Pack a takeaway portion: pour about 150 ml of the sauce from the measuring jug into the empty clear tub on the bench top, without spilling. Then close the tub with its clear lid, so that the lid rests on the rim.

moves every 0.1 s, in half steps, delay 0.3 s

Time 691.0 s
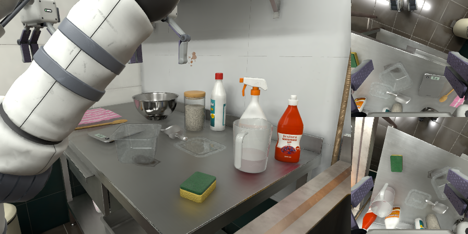C515 R489509391500600500415500553120e490482330 L415508411500600500415500552120e355478424

hold
R505502504498502499500
R518510519499514494500
R544524545497536488500e496506545
R574542571495558476500e495516576
R602562591492578464500e490528607
R621580598493590450500e482544624
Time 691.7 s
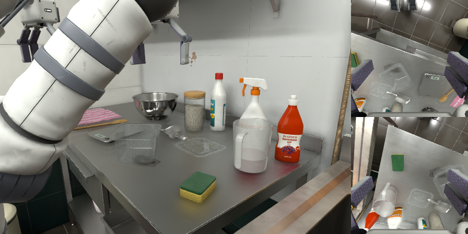C515 R491510393502600500418502557120e490482332 L415508410500600500415500552120e355478424

R628592596495598436500e474564638
R624598585501596426500e469584634
R607592570505586416500e461592623
R585582556509572414500e455600606 Le499502502
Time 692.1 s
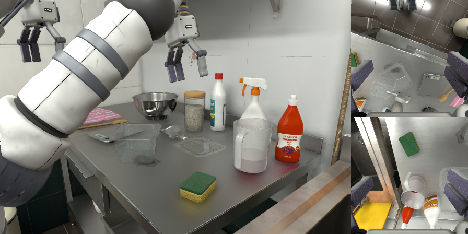C515 R511523410523596486462522590120e488487351 L415508410500600500415500552120e355478424

R561568546511556418500e457600588
R539548534513542430500
R522536524511528446500
R511518516506514465500
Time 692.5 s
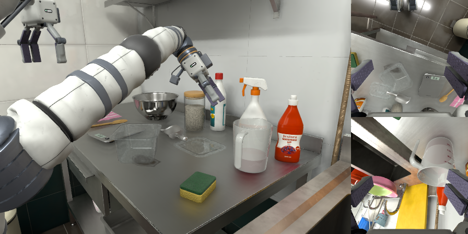C515 R531540422555576465528523593120e481505376 L415508411500600500415500552120e355478424

R504508508503506482500
hold
hold
hold
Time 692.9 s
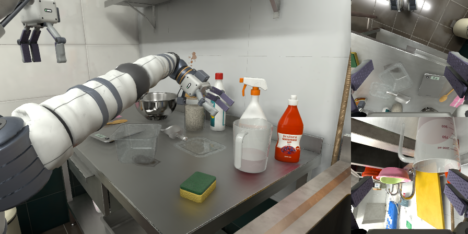C515 R535546426570558457549505587120e473520386 L415508411500600500415500552120e355478424

R500514497503504500460
R497528490504508498460
R496540489504512498460
R494542491504512498460
R495544494504512498460
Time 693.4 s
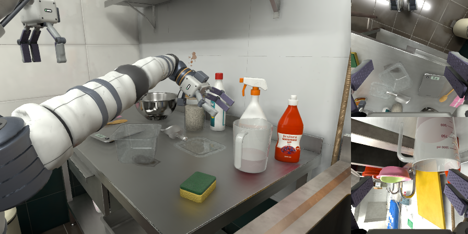C515 R535547426570557457550504586120e473520387 L415508411500600500415500552120e355478424

R496544492504510498460
R497542490504510498460
R497542488504510498460
R500544487504510498464
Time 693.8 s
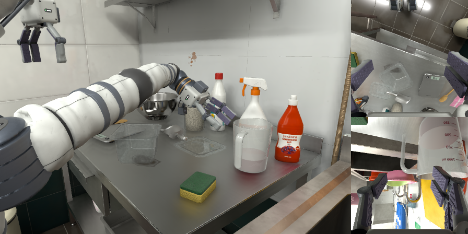C515 R534555424568557453557500582080e475523386 L415508411500600500415500552120e355478424

R504542485503508500500e522516491
R508538483e527514488
R516536479502502501500e532506484
R525532476e534502481
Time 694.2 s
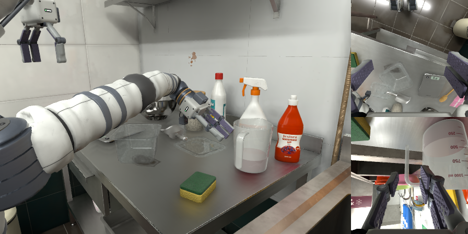C515 R533563422565557450562497578038e477526386 L415508411500600500415500552120e355478424

R533536472
R535532474500500500500
R534526475
R526522479
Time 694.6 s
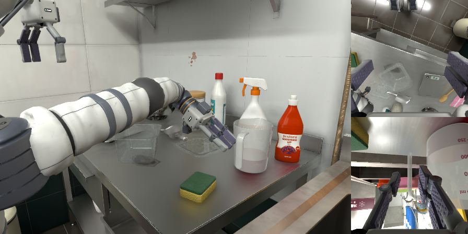C515 R536570418564557449564496577033e482528382 L415508410500600500415500552120e355478424

R520518483
R513512490
R505504496
hold
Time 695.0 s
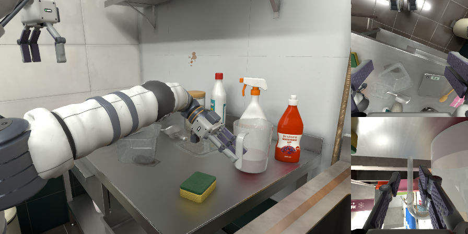C515 R542576413564557449564496577033e488529379 L415508410500600500415500552120e355478424

hold
hold
R500500500500500500466
hold
hold
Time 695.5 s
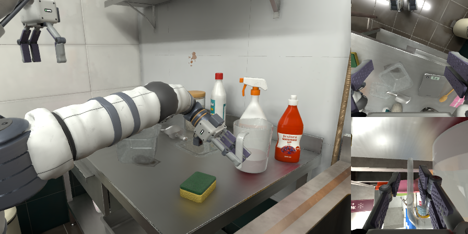C515 R544577412564557449564496577033e489529378 L415508411500600500415500552120e355478424

hold
hold
hold
hold
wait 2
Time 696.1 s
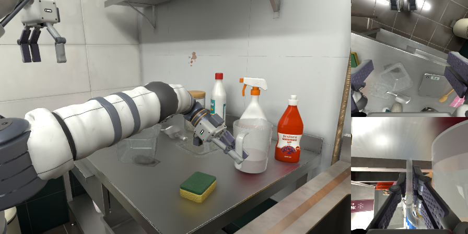C515 R544577412564557449564496577009e489529378 L415508411500600500415500552120e355478424

hold
R499478502497498500500 L499518514498504493500
R495458504494492501500 L500540530496508485500
R488442509491482496500 L498560549494512478500
R483440512489474492500 L496566555495514474500
R483448512486468492500 L498572559493514472500
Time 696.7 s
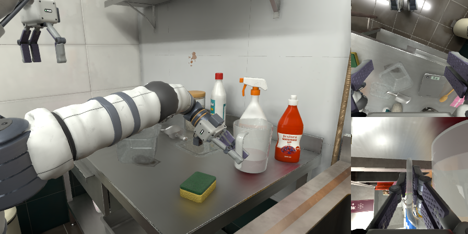C515 R544577412564557449564497577009e489528378 L415509411501600500415501553120e354479425

R485458514483468492500e499450484 L500574560493514470500e434574555
R485464514482466494500 L500576560492514471500
R482464514482466494500 L497576560494514471500
R481464516483464492500 L497574560494514471500
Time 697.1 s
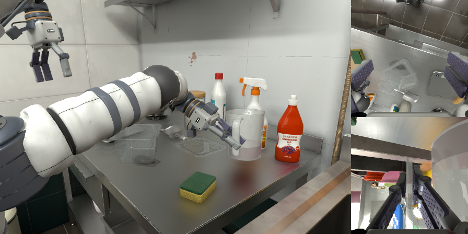C515 R541566414574551456550503587009e490519374 L415522421517598495422517560120e343488435

R479466514483466492500 L498574559494514471500
R478466516483466492500 L498572559493514472500
R478464516484466495500 L496566555495514474500
R478464516484464495500 L496554545496510479500
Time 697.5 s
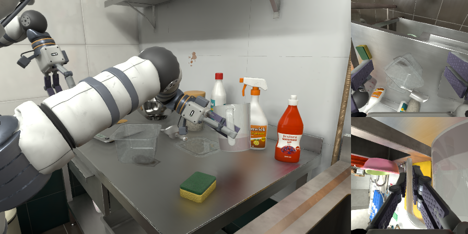C515 R538559417585544469528513595009e490510371 L415537433536593487433535566120e330504443

R477466518484464495500e501470478 L498542533496508485500e481544506
R476468519483466492500 L501524518499504492500
R473468520483466492500
R473468520483464492500
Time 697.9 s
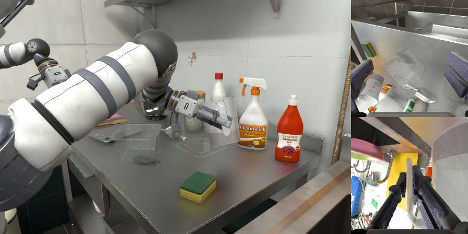C515 R534553420592538486505526597009e489503367 L415550444549584479447548570120e322517445

R471468518484464495500 L498498499
R473470520484464495500e506480472
R472472521484464495500e510484470
R473474520484464495500e509486472
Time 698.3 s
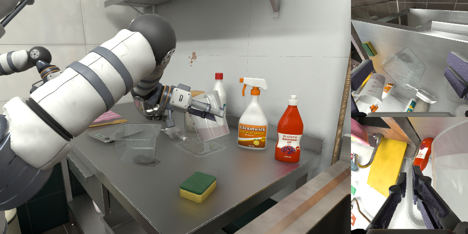C515 R529547424594533504483538591009e488497363 L415553446552582477450551570120e320520446

R472472521485464494500
R470474520484464495500
R470476520482464494500
R471478518482466494500
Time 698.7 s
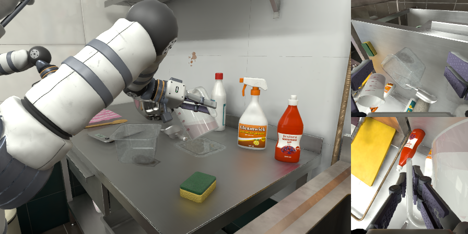C515 R523542428592532523463550578009e489493357 L415553446552582477450551570120e320520446

R473480520485464494500
R473480520484464495500
R471480518484464495500e519500464
R467482520484464495500e527514470
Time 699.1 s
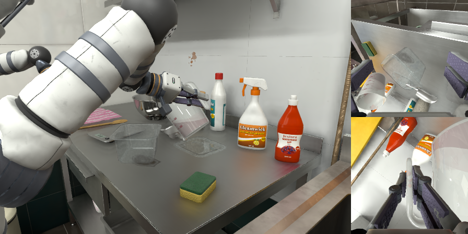C515 R517537432585532541448561560009e489489351 L415553446552582477450551570120e320520446

R466484522484466495500e529518474
R462486527486470495500e514510488
R461486526490476497500e506506499
R471492518496486499500e505506504
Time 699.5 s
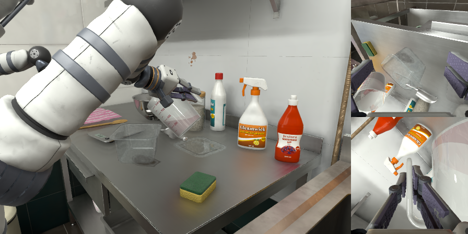C515 R512534436575536556439570537009e492488345 L415553446552582477450551570120e320520446

Re504504501
hold
hold
R498498499
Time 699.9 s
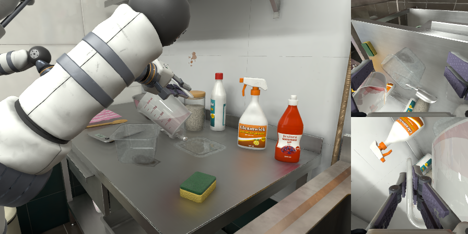C515 R505532440566539564436574521009e494490344 L415553446552582478450551570120e320520446

hold
hold
R498498499500500503500 L500500500
hold
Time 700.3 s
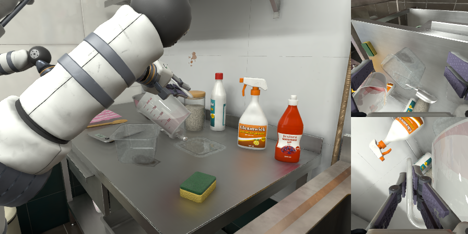C515 R505532440566539565436574521009e494490344 L415553446552582477450551570120e320520446

hold
hold
hold
hold
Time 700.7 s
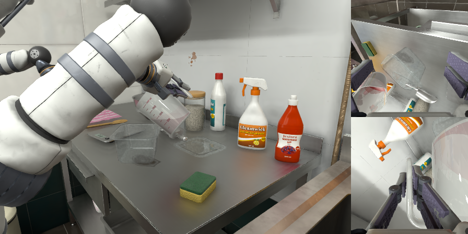C515 R505532440565539565435573521009e494490344 L415553446552582477450551570120e320520446

hold
hold
hold
hold
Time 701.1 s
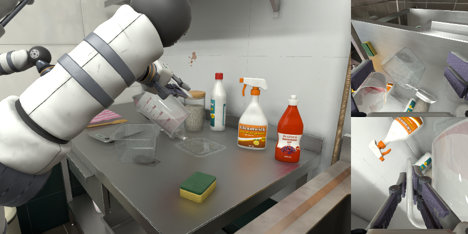C515 R505532440565539565435573521009e494490344 L415553446552582477450551570120e320520446

hold
R493496502499500494500
R485492504496500485500
R478490506494500478500
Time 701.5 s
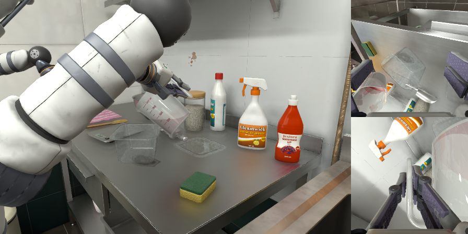C515 R505532440565539565435573521009e494490344 L415553446552582477450551570120e320520446

R474488505492500474500
R466488509491500468500
R456486512491500466500
R451484516489500464500
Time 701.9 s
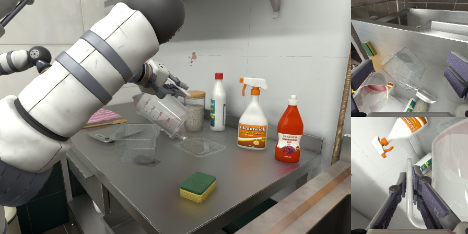C515 R503531441569535564442579519009e491488347 L415553446552582477450551570120e320520446

R452484514490500467500
R459486512493500472500
R466488509494498478500
R474488508495498484500
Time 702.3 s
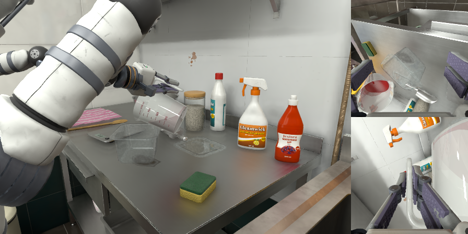C515 R495529443576523562462592513009e481484356 L415553446552582477450551570120e320520446

R481490506497500488500
R486492505499500492500
R490496503498500493500e493504510
R492496501498500493500
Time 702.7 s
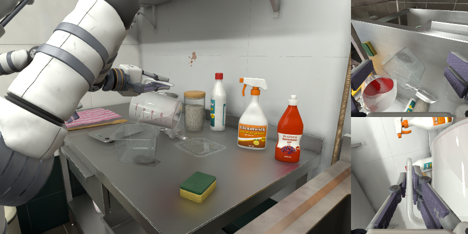C515 R488527446578513561478597508009e473483362 L415553446552582477450551570120e320520446

R492496501499500494500
R490494503499500494500
R490494503498500496500
R492494501499500494500
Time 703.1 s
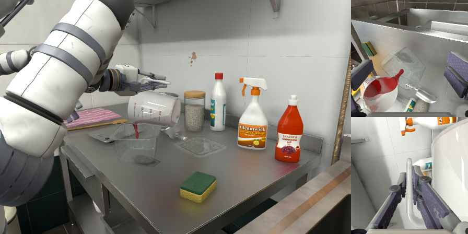C515 R486526446579510560483598506009e470483364 L415553446552582477450551570120e320520446

R493494502499500494500
R493496502499500494500
R493496502498500496500
R492496501499500494500
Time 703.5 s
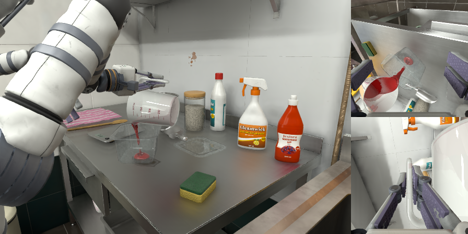C515 R484525447579508560486599505009e468483365 L415553446552582477450551570120e320520446

R492496501498500493500
R492496501498500493500
R493496502
R493496502499500494500
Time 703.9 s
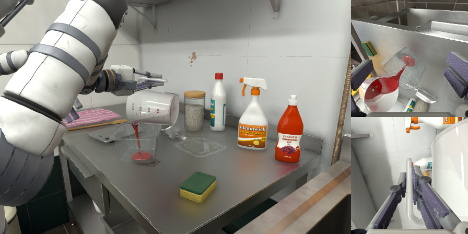C515 R483525447580506560490599504009e467483366 L415553446552582477450551570120e320520446

R492496501499500494500
R492496501498500493500
R492494501499500494500
R493496502499500494500
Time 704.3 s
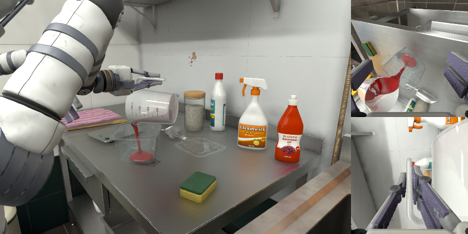C515 R481524448580503560493600503009e465483367 L415553446552582477450551570120e320520446

R493496502499500494500
R493496502498500496500
hold
hold
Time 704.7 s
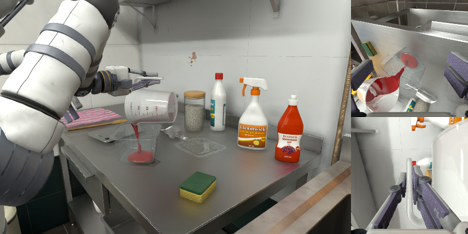C515 R480523448580501560497600502009e463483368 L415553446552582477450551570120e320520446

hold
R500500500500500497500
hold
hold
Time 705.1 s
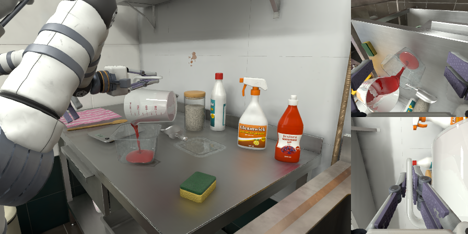C515 R479523449580500560499600501009e462483368 L415553446552582477450551570120e320520446

hold
hold
hold
hold
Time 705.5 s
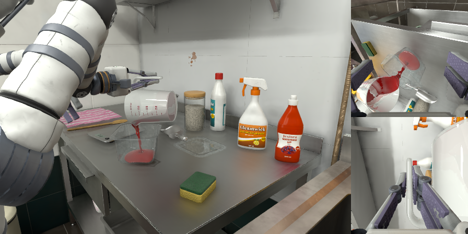C515 R479523449580499560500600501009e461483368 L415553446552582477450551570120e320520446

hold
hold
hold
R518504493503500512500
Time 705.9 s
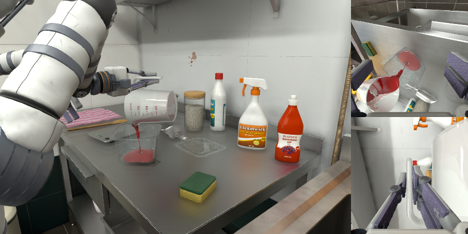C515 R479523449580499560500600501009e461483368 L415553446552582477450551570120e320520446

R537512488508500526500
R550516483511500536500e568504466
R553518482511500536500
R552516484511500536500
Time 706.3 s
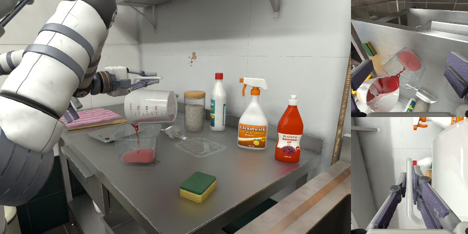C515 R480524448580501560498600501009e462483368 L415553446552582477450551570120e320520446

R550514483510500533500
R546512485510502533500
R542512487510502530500
R537510488510502530500
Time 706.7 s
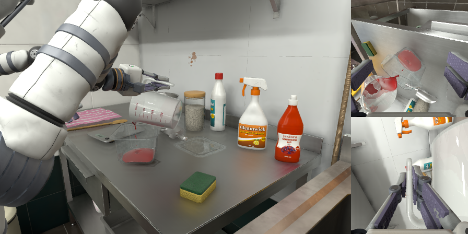C515 R490527445578515561474596509009e475484361 L415553446552582477450551570120e320520446

R534508488510500530500
R532506487510502530500
R532506487511504526500
R532508481512508521500
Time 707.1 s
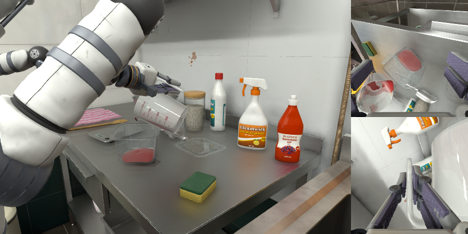C515 R497529443574526562457589515009e485486353 L415553446552582477450551570120e320520446

R530510477514514518500
R526510472516522515500e518516493
R517510470517528510500
R505510466518532509500
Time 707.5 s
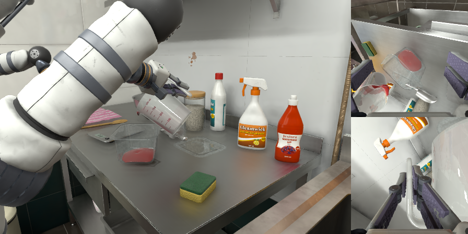C515 R504531440569535563440577523009e492488346 L415553446552582477450551570120e320520446

R493504462520534507500
R484498458520536507500
R477492458520538507500
R471488456520538507500
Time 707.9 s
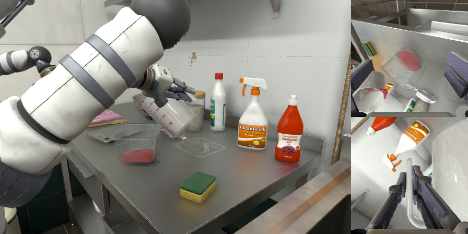C515 R508534434577534555440568542009e493490346 L415553446552582477450551570120e320520446

R465486456520538507500
R462486457520536507500
R460488460520538507500
R458496463521538506500e456486535
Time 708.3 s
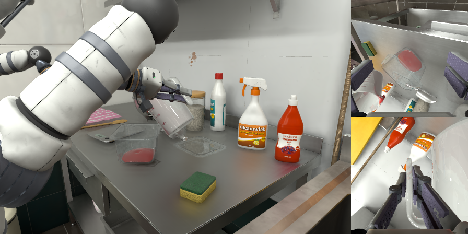C515 R505533427586531541449560561009e489488351 L415553446552582477450551570120e320520446

R458502469521538506500e442480534
R465510474521536506500e434474528
R477518478520536507500e438482526
R492522487522536507500e452492527
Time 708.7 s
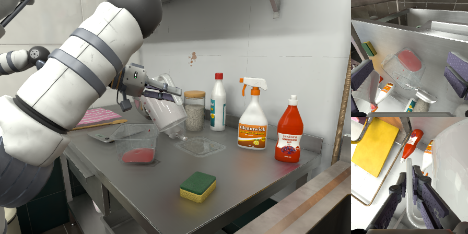C515 R497531418593531521466548581009e482486357 L415553446552582477450551570120e320520446

R508530493522538507500e464502528
R524538498522536507500e484514528
R536548502521534508500e493522530
R552558504522534507500e502530531
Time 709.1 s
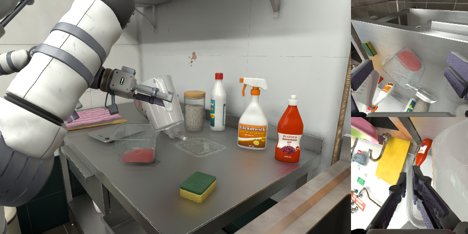C515 R492534413595532501486536592009e470483364 L415553446552582477450551570120e320520446

R562564507522534507500
R572568507521534506500
R584568505521534506500
R594562505522534504500
